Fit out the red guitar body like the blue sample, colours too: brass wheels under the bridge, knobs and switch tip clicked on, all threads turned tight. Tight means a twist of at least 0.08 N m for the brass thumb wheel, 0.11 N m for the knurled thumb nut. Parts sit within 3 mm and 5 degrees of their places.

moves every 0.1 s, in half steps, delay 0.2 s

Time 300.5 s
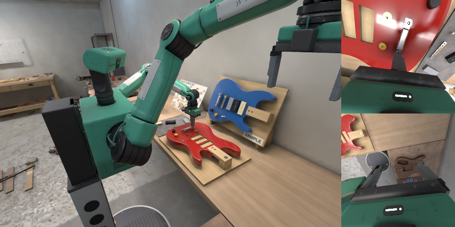C525 R570534334499600500549501413110e508504397 L534642500501600500435500576000e460553547

L498498499500390500500e507474479
L497498500500390500500
L497500500500398500500
L497506500500436500500
L497512500500484500500
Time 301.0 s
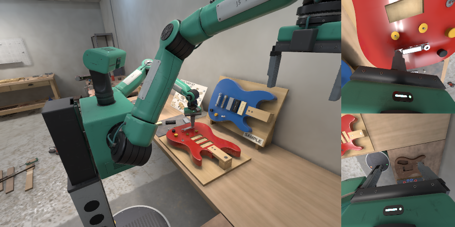C525 R570534334499600500549501413110e508504397 L534642500501600500401501483000e461546543

L498510499500540500500
L498508499500586500500
L498508499500606500500
L497508500500610500500e502532517
L499508502500612500500e501530514
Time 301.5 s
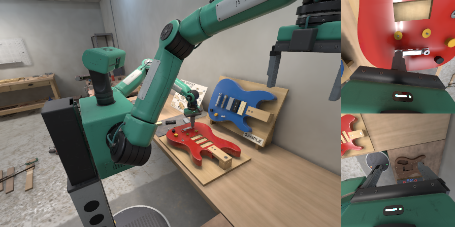C525 R570534334499600500549501413110e508504397 L534643500501600500401501486000e462547543

L499510502500612500500e501532514
L500510500500610500500e500534516
L500510500500610500500e501532514
L500510500500610500500e500530513
L500510500500610500500e500530513
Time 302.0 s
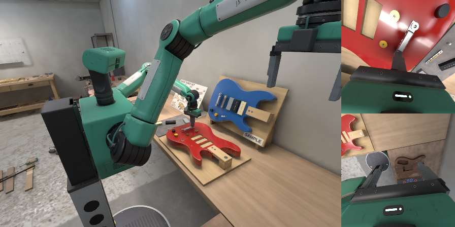C525 R570534334499600500549501413110e508504397 L534643500501600501435500576000e461553547

L500510500500612500500e502530510
L500510500498612499500e500526510
L500510500498610499500
L500510500500610500500
L500510500500610500500
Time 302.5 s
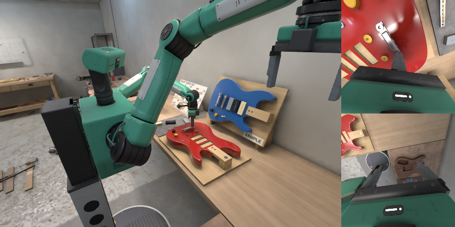C525 R570534334499600500549501413110e508504397 L534643500501600500531499595000e460559550

L500510500500610500500e499520507
L500510500500610500500
L500510500500610500500
L500510500498610499500
L500510500498610499500e502520504
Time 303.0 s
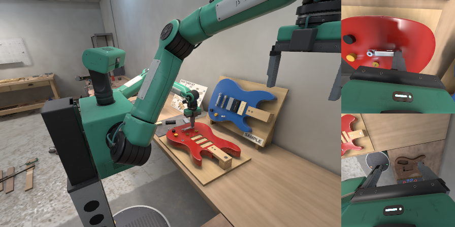C525 R570534334499600500549501413110e508504397 L534643500501600501597499525000e460563551

L500510500500610500500
L500508500500604500500
L500502500500566500500
L497494500501522498500
L497492500501480498500
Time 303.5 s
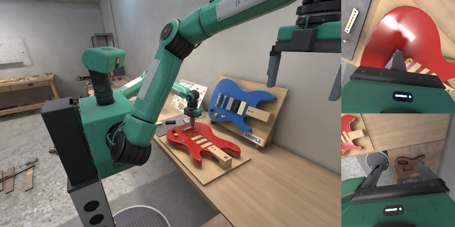C525 R570534334499600500549501413110e508504397 L534643500501600500574500433000e460568553

L497494500500456500500
L500498503500466500500
L504500508e501498498
Le501498498
hold
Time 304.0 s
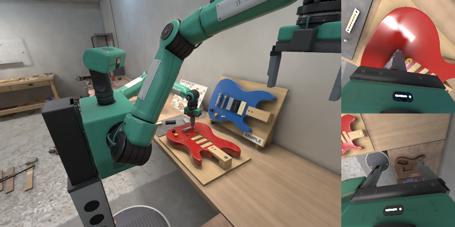C525 R570534334499600500549501413110e508504397 L534642501501600501581500442000e460567553

hold
hold
L498498499498500499523
hold
L497498500500500500500
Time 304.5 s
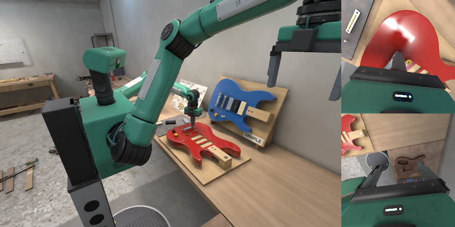C525 R570534334499600500549501413110e508504397 L535643501501600500582500442000e459567553

hold
L498500499
L498504499
L498508499
L498510499
L498510499
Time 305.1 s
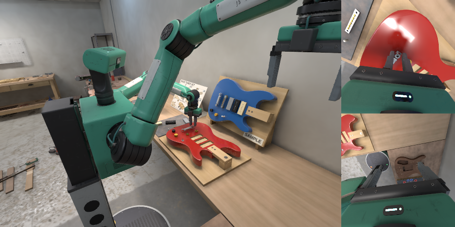C525 R570534334499600500549501413110e508504397 L535643501501600500582499442023e459567553

hold
hold
hold
L497498500500500500477
hold
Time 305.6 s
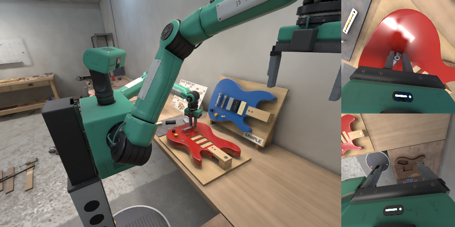C525 R570534334499600500549501413110e508504397 L535645501501600500582499442023e460568553

hold
hold
L500498497500514500500
L500498497500538500500
L501498496500556500500
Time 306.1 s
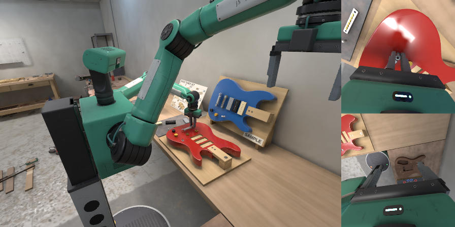C525 R570534334499600500549501413110e508504397 L535645501501600500581499441015e460568553

L501498496500562500500
L500498497500548497500e505502497
L500498497500524497500
hold
hold
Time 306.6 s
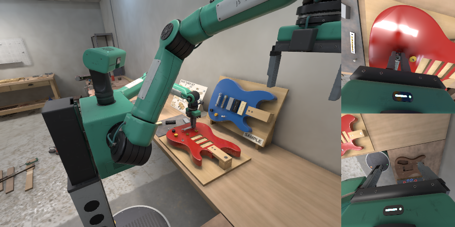C525 R570534334499600500549501413110e508504397 L535645501501600500549500413014e460569553

L500498497500524500500
L500498497500550500500
L501498496500560500500
L498498496500558500500
L498498496500538500500
